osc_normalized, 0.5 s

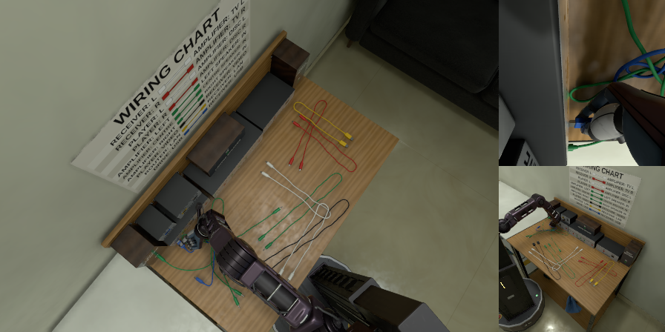R 286 -631 44, 93 -32 -20, -7 38 -92, 0, tips 1 44 100, 13 54 108, 5 39 53, -8 36 47, -18 35 43. Base. Camera 81 -463 1240, -15 -19 -97, -79 62 0

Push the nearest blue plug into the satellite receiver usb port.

[0.000, -0.021, 0.010, 0.000, 0.000, 0.000, 1.00, 0.000, 0.000, 0.000, 0.000, 0.000, 0.000, 0.000, 0.000, 0.000, 0.000, 0.000, 0.000, 0.000, 0.000, 0.000, 0.000, 0.000, 0.000]
